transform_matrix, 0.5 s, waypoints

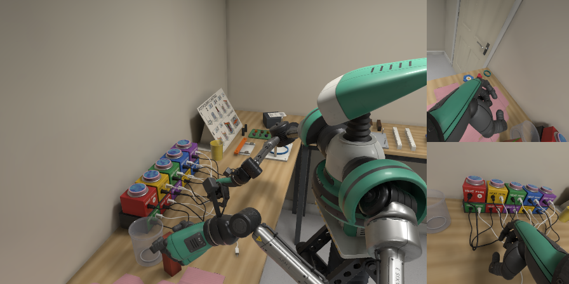R 434 -201 116, 32 26 -91, 66 -75 1, 15, tips 17 26 107, 17 68 108, 6 43 74, -10 40 66, -21 39 60. L 545 235 353, 50 -73 -47, -76 -63 18, 15, tips 17 -26 106, 17 -68 107, 6 -44 74, -10 -40 66, -21 -39 60. Base. Camera 415 858 895, 1 -90 -43, -100 1 -4
right matrix: 0.683 0.659 0.316 0.434 0.605 -0.752 0.261 -0.201 0.409 0.013 -0.912 0.116; gripper: 0.015; thumb: 0.017 0.026 0.107; index: 0.017 0.068 0.108; middle: 0.006 0.043 0.074; ring: -0.010 0.040 0.066; little: -0.021 0.039 0.060
left matrix: 0.423 -0.759 0.496 0.545 -0.266 -0.627 -0.732 0.235 0.866 0.178 -0.467 0.353; gripper: 0.015; thumb: 0.017 -0.026 0.106; index: 0.017 -0.068 0.107; middle: 0.006 -0.044 0.074; ring: -0.010 -0.040 0.066; little: -0.021 -0.039 0.060
base: 0.000 0.000 0.000

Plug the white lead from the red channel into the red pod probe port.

right matrix: 0.217 0.968 0.123 0.373 0.872 -0.249 0.421 -0.101 0.439 0.016 -0.898 0.074; ring: -0.010 0.041 0.066
left matrix: 0.423 -0.758 0.496 0.545 -0.265 -0.627 -0.732 0.235 0.866 0.178 -0.467 0.353; middle: 0.006 -0.044 0.073; little: -0.021 -0.040 0.060
